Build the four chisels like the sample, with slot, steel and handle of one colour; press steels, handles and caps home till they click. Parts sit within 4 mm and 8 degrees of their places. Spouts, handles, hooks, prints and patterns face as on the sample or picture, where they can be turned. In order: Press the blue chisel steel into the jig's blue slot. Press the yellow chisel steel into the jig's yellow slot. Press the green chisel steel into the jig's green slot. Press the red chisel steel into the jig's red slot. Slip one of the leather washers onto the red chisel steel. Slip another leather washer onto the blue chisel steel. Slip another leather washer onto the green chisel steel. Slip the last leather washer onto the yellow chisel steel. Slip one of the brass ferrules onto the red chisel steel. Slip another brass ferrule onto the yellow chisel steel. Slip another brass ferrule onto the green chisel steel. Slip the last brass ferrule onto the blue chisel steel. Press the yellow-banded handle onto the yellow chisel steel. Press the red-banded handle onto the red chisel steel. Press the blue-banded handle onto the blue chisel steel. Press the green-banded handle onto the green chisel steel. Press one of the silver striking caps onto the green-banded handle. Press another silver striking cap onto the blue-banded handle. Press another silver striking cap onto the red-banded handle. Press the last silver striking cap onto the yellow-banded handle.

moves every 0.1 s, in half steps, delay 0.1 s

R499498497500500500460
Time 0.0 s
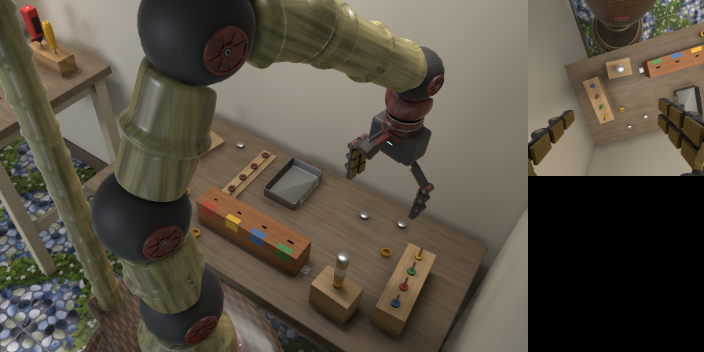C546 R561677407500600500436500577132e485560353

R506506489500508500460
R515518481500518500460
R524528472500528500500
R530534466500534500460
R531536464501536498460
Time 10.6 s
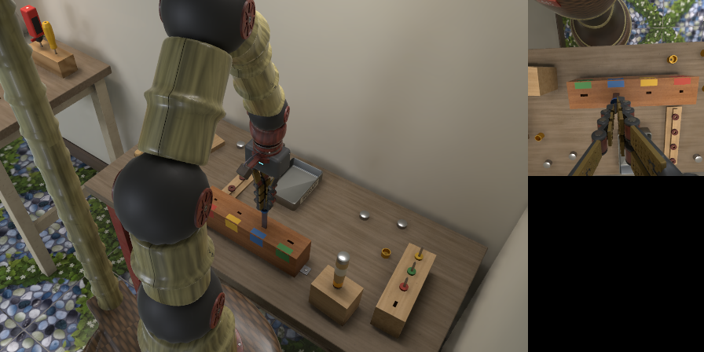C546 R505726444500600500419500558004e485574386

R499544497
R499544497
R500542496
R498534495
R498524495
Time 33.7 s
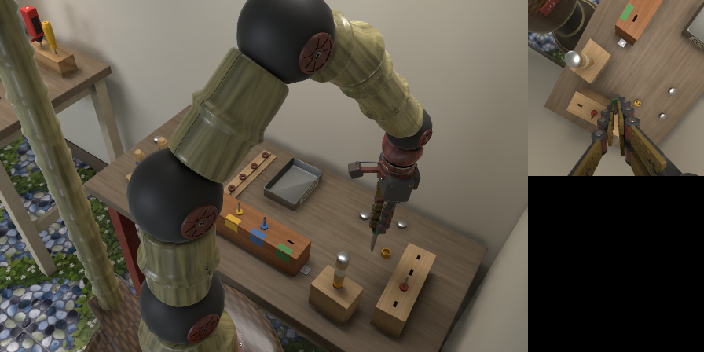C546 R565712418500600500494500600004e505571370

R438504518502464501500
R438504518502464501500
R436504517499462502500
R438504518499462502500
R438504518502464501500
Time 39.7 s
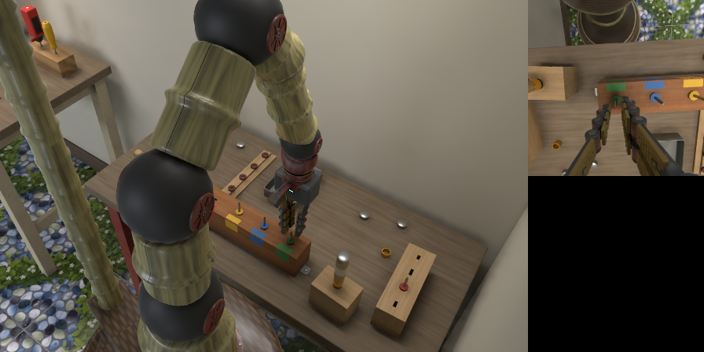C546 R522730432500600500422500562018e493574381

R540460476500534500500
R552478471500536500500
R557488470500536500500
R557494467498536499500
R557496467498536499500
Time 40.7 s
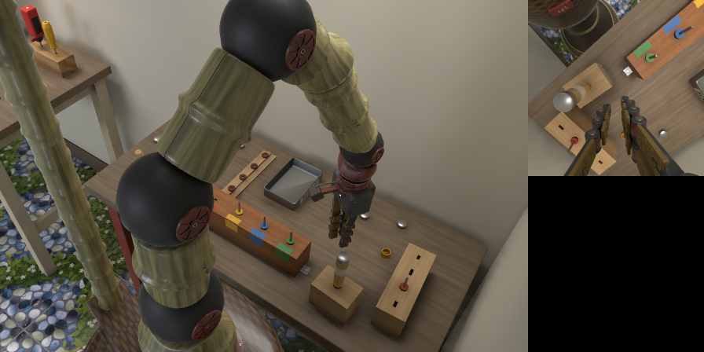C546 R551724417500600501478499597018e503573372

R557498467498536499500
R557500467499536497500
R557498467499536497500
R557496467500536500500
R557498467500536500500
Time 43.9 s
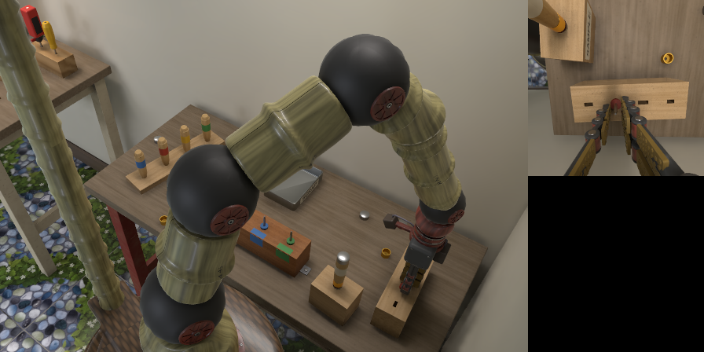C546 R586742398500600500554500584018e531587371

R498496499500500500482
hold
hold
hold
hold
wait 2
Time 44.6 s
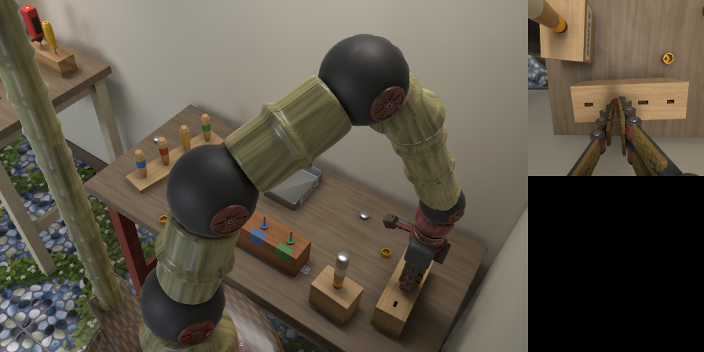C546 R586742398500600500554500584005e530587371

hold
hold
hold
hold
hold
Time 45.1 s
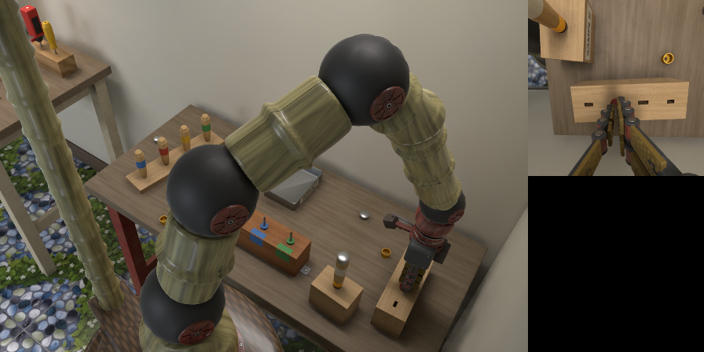C546 R586742398500600500554500584004e531587371

R498476499
R500450500
R500420500
R498402499
R496396498500498500500
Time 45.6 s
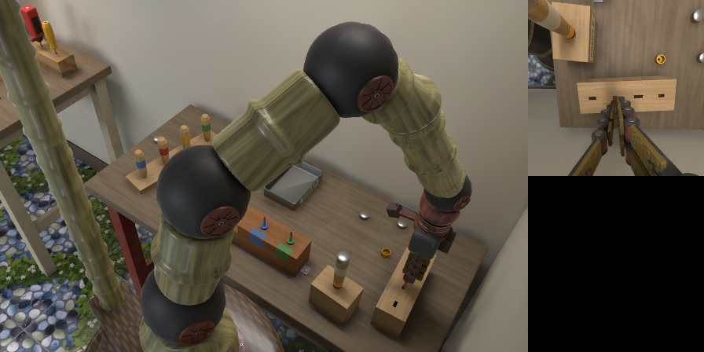C546 R586727398501600500554499584004e522579367

R495400502499494502500
R473420517499486502500
R446444532499476502500
R421468544500470500500
R412482552500468500500
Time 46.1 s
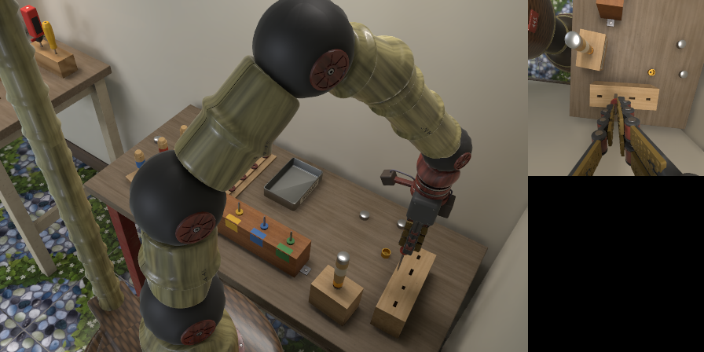C546 R576709404501600500539500592004e507570364

R407492554501468503500
R407494554501466503500
R407496554501466503500
R407494554501468503500
R407496554501468503500
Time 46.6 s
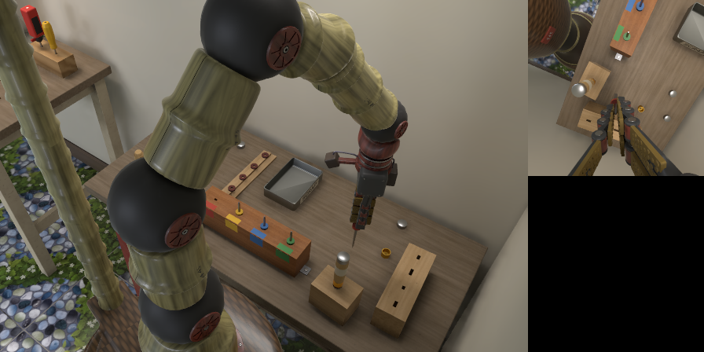C546 R551708420501600499510501599004e495567366

R407494554502466501500
R408496552501466503500
R408494552503466504500
R408494552503468504500
R408494552501468503500
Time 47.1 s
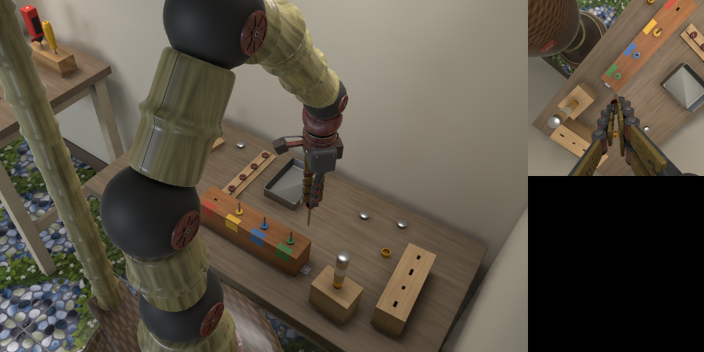C546 R526707435501600500479501598004e486566369

R407496554501466503500
R409496555501466503500
R409494555501468503500
R407494554501468503500
R407494554503466504500
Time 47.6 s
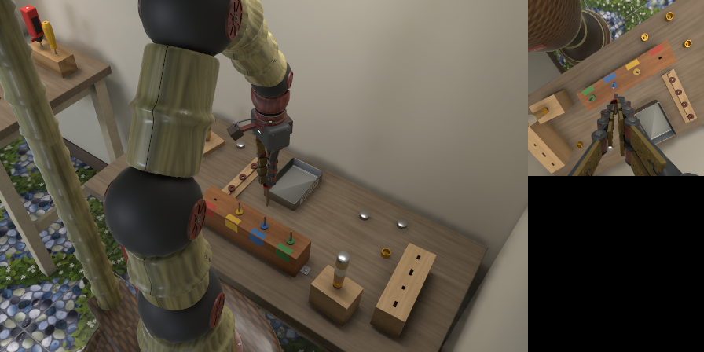C546 R502706450501600499451501587004e480567375

R408496552503466504500
R409498555502468501500
R411508554502468501500
R421528548501468503500
R434546537501470503500
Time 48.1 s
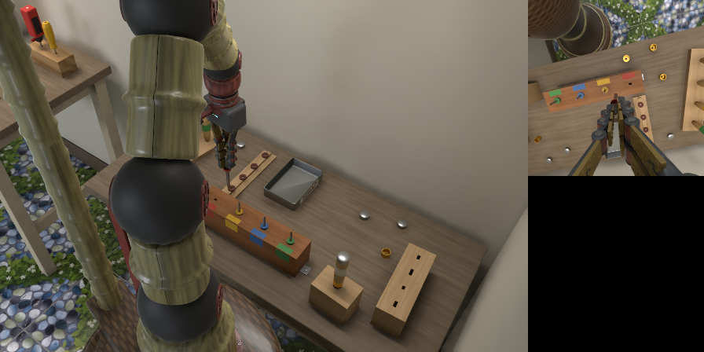C546 R478708464501600499427501568004e473570385

R461550522501476503500
R485540508502484501500
R496522498
R500506496502498501500
hold
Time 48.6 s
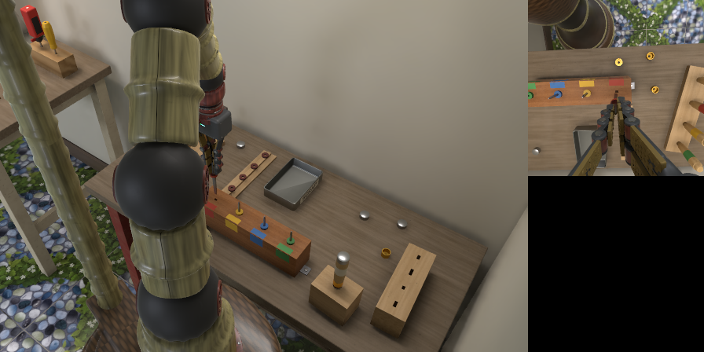C546 R472717468500600500419500558004e471574392

hold
R497510501
R497524501499500502500
R498526499
R501518498
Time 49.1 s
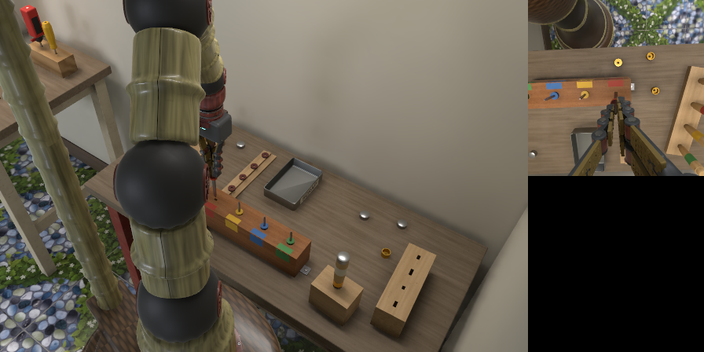C546 R472722468499600499419500558004e472576396

R500514496
R498512495
hold
hold
R501496498
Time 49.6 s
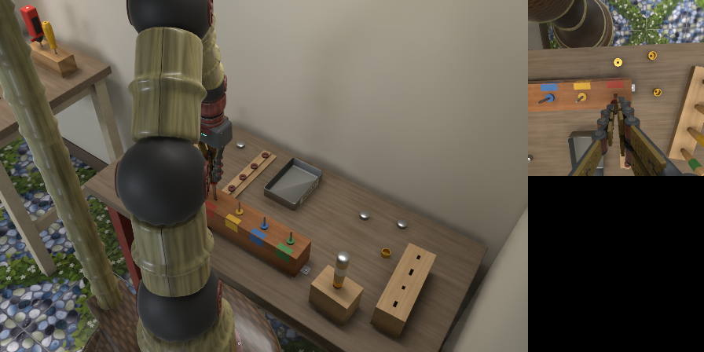C546 R472725468499600499419500558004e472578397

hold
hold
hold
R500496496
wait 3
R500512496
R500530496
R499540497
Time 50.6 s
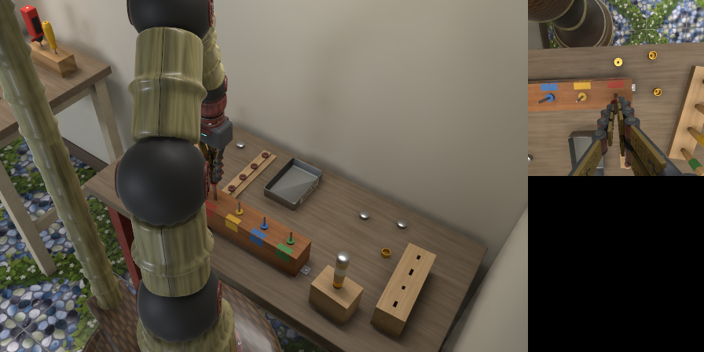C546 R472727468499600499419500558004e472579400

R499542497
R500544496
R500542496
R499532497
R498526495
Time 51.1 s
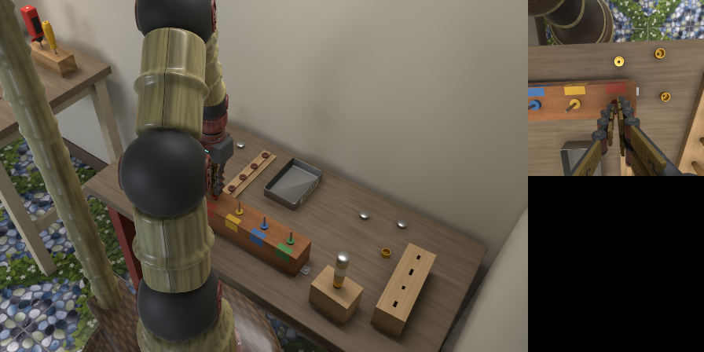C546 R472739468499600499419500558004e472586407

R499520493
R500520491
R500522491
hold
hold
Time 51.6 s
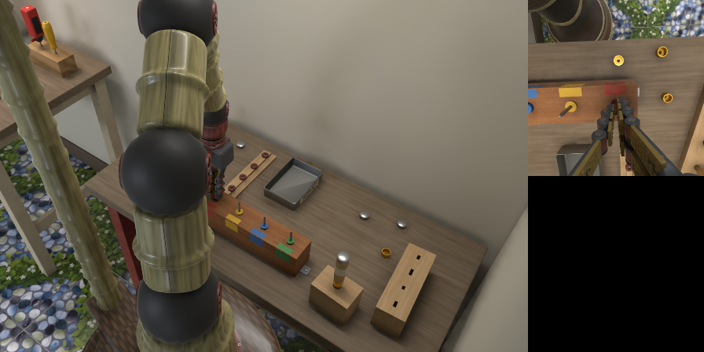C546 R472741468499600500419499558004e472587408

hold
R499508493
R500498496500500500512
R500496496
R500494496
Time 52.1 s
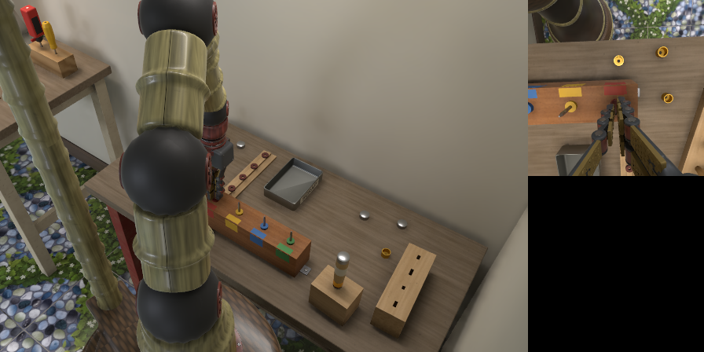C546 R472742468499600499419499558004e472587408

hold
hold
hold
R499492497
R499474497
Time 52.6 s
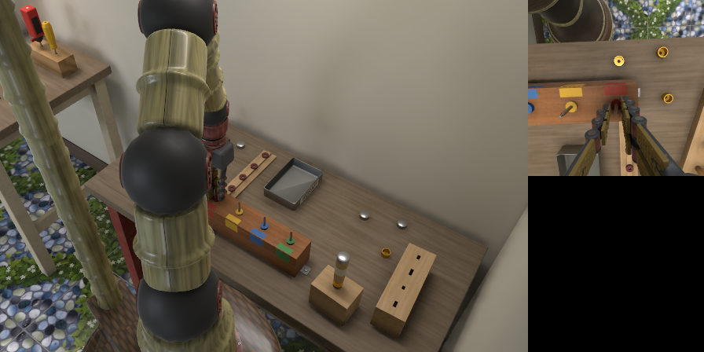C546 R472741468499600500419499558018e472586407

R501450498501500498514
R503426504
R503422511
R511454531
R518500546
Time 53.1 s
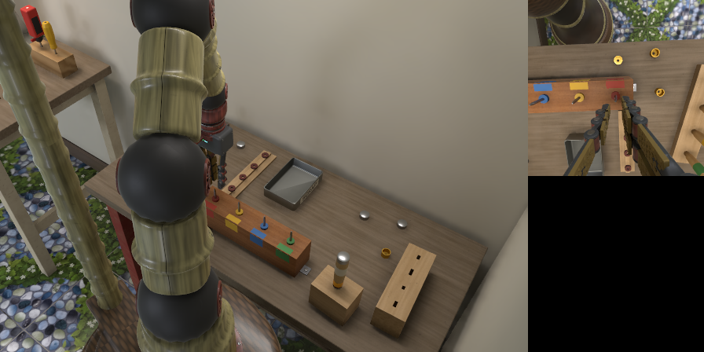C546 R473726470500600500419500558027e472579400

R524546561
R524572568
R523582563
R520576554
R515560535
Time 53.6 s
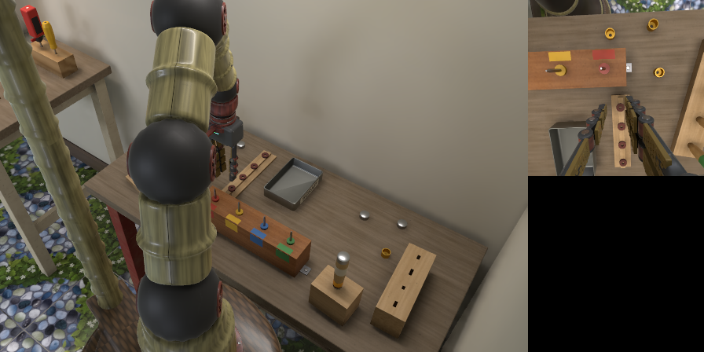C546 R479742487499600499419500558032e476595419

R508542518
R503522504
hold
hold
hold
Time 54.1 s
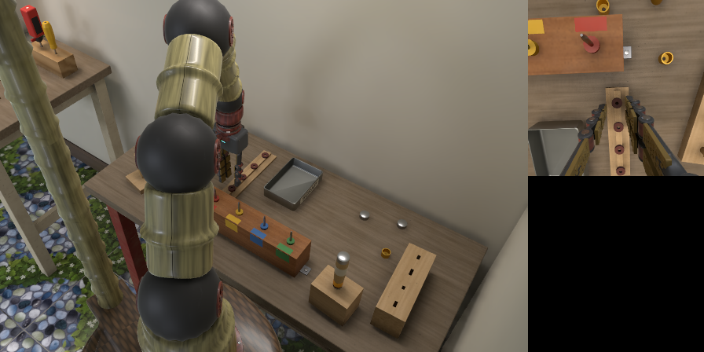C546 R481750491500600500419500558032e476600423

R500512500
R500528500500498500500
R498534499
R500528500503498499500
R499520497
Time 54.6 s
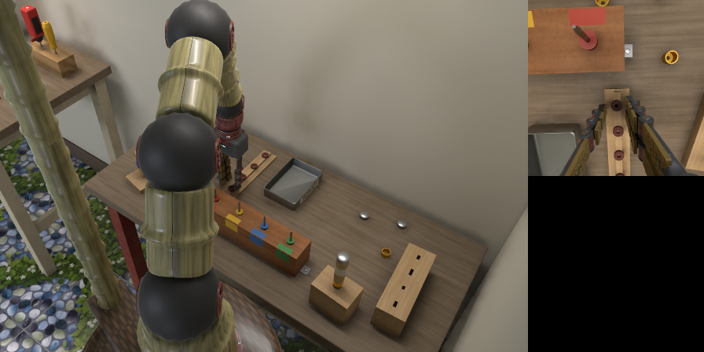C546 R481757492500600499418500558032e477605426

R500512496
R500506496
hold
hold
R499496497500500500468
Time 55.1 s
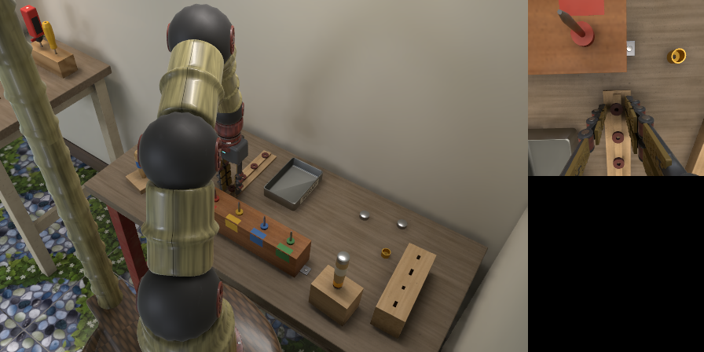C546 R481760491500600500418500557032e477606427

hold
hold
hold
hold
hold
hold
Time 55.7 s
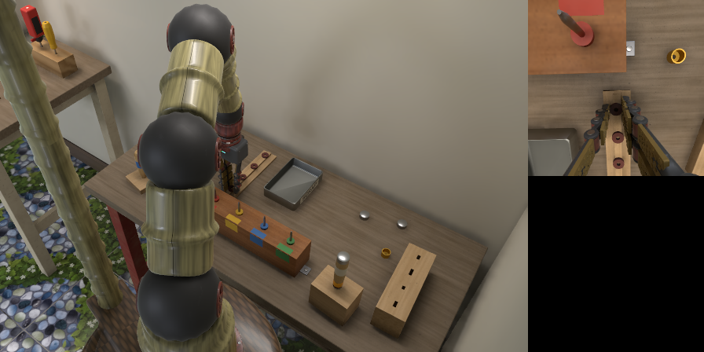C546 R481760491500600500418500557020e477606427

hold
hold
hold
R499476497
R499452497
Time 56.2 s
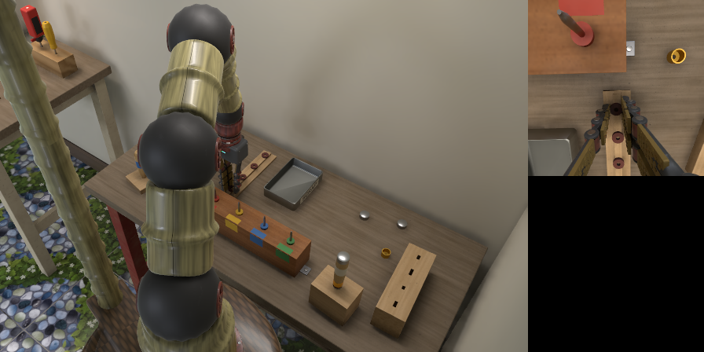C546 R481759491500600500418500557019e476605427

R498426495
R496410486
R492400477
R489404466
R480418448
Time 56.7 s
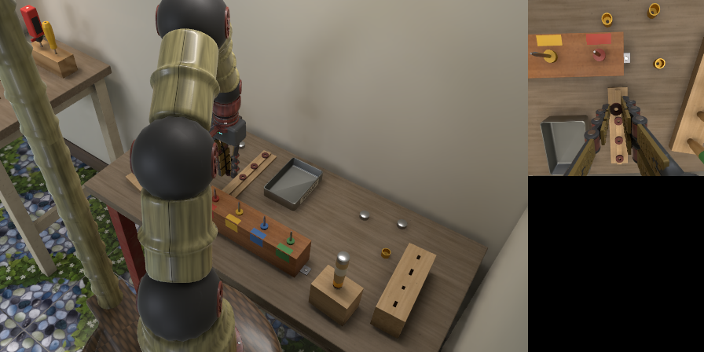C546 R479738488500600501418499557019e475593417

R473434428
R470456417
R472474418
R479494438
R486506463
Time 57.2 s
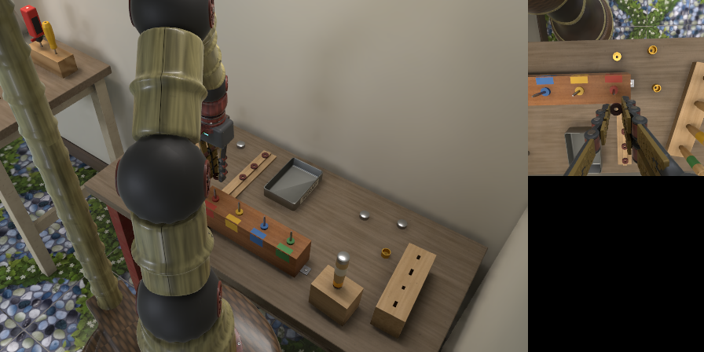C546 R472726468500600501418500557019e471578398

R493508483
hold
hold
R500496496
hold
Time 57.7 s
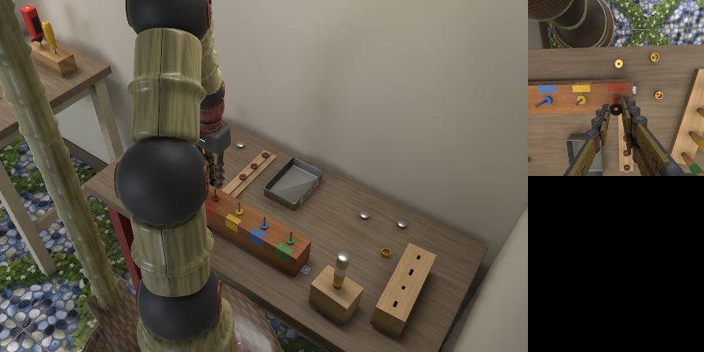C546 R471727467500600500418500557019e471578398

hold
R501512498
R501524498
R499526497
R499518497
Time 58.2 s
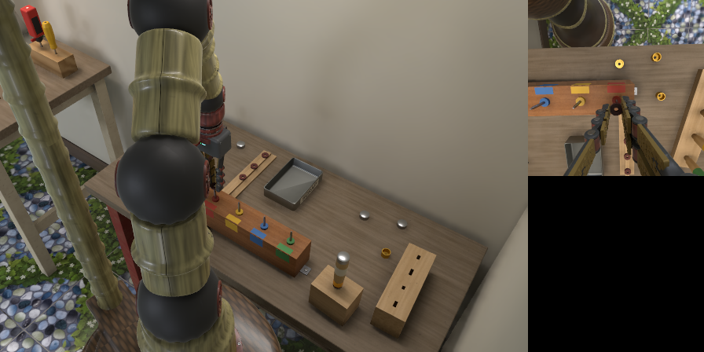C546 R471732467500600500418500557019e471581401

R500518496
R500522496
R499528497
R499530497
R499524497
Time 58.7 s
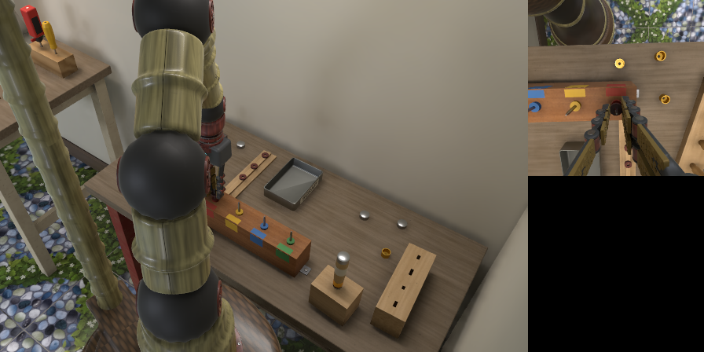C546 R471738467500600500418500557019e471584404

R499514497
R500506496
hold
hold
R499498497500500500513
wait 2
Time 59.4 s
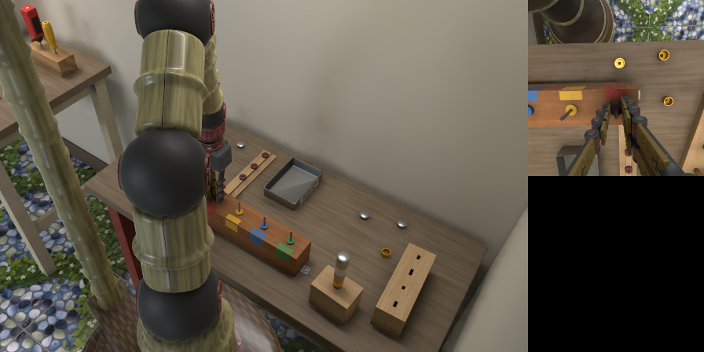C546 R471742467500600500418500557019e471586406

hold
hold
R501496498
hold
hold
R501486498
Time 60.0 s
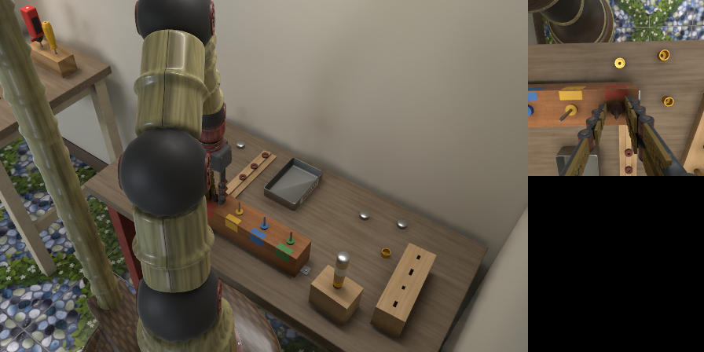C546 R471742467500600500418500557032e471586406

R503468504
R510458519
R522464544
R533484566
R537510579
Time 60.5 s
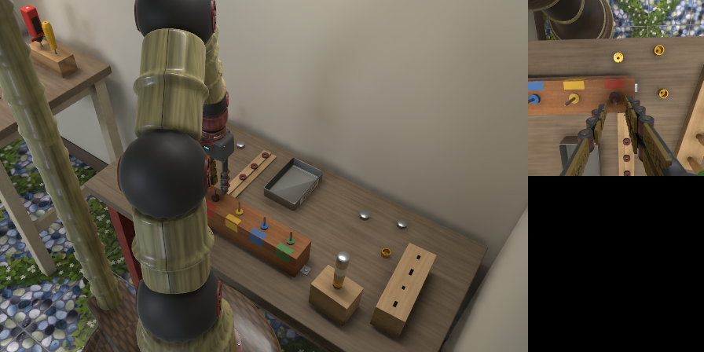C546 R475735473500600501418500557032e473586408

R538528585
R540536581
R538538576
R535540569
R525538555
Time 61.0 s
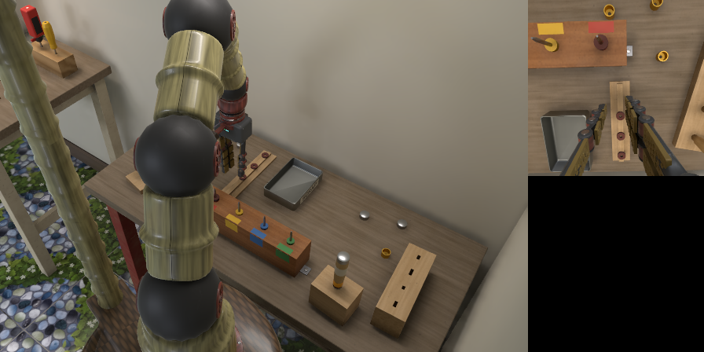C546 R485744496500600499418500557032e479600424

R516532534
R508520515
hold
hold
R499496497
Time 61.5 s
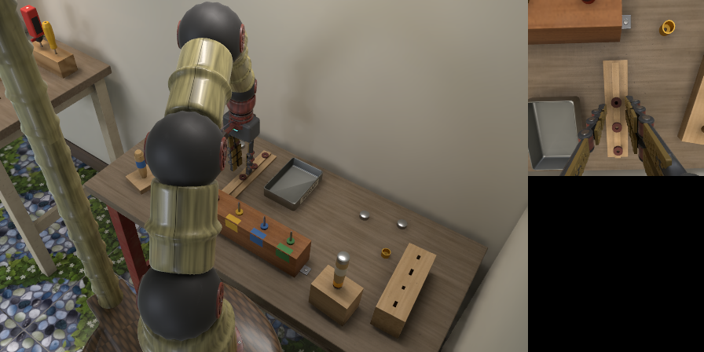C546 R488750503500600500418500557032e480606428

hold
hold
R499512497
R500526496
R500534496
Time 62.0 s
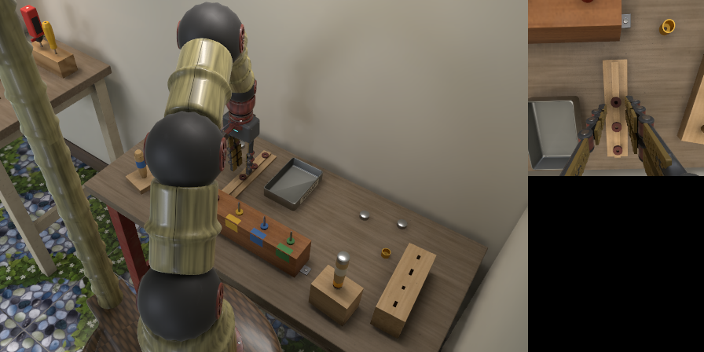C546 R488753503500600500418500557032e481608430

R501530498
R499522497
R499512497
R500504496
hold
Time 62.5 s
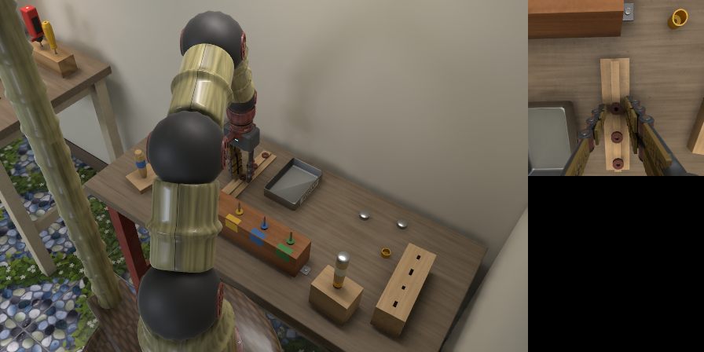C546 R488760503500600500418500557032e481612432

hold
R499496497500500500468
hold
hold
hold
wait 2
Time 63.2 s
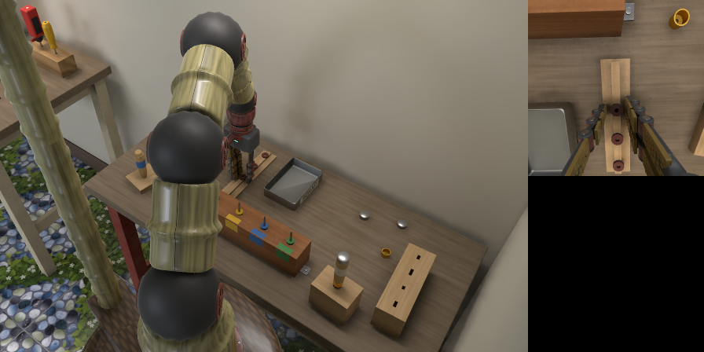C546 R488760503500600500418500557028e481612432

hold
hold
hold
hold
hold
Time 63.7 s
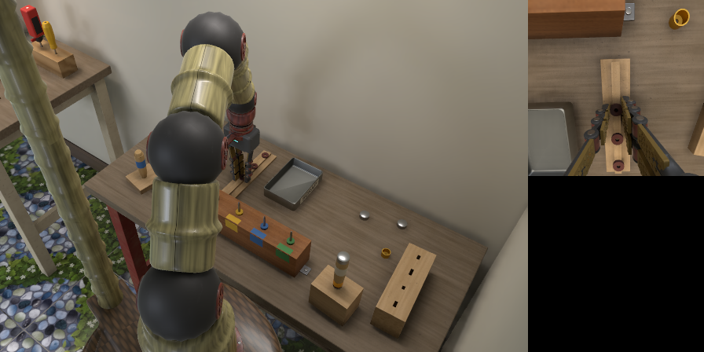C546 R489760503500600500418500557020e481612432

hold
R499474497
R502450492
R506426476
R511418456
